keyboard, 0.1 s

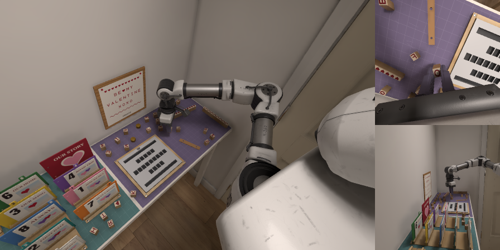R 11 695 572, 12 99 -2, -17 1 -98, 15. Base. Camera 780, 10 75 65, 99 -14 0

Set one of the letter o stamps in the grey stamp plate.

> a8 f2 s27 e5 x15
